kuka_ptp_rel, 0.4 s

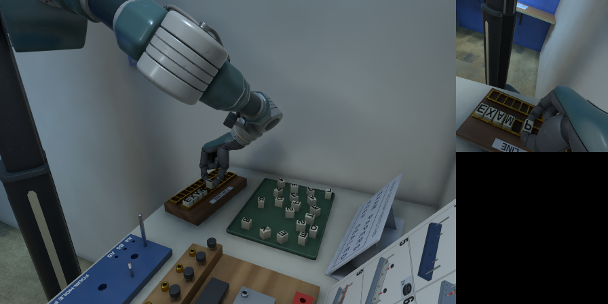R joints 27 64 -61 93 -77 78 92, 293 -272 58, -31 -10 -95, -32 95 1, 7, tips 15 31 124, 16 61 125, 6 45 63, -10 43 56, -22 42 51. Torso joints 832. Base. Camera -39 -849 439, 51 76 -41, 82 -57 -2

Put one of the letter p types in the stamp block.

PTP_REL {A1 -0.22, A2 -0.69, A3 -0.22, A4 -1.01, A5 -0.32, A6 -0.29, A7 -0.56}
GRIP(0.0)
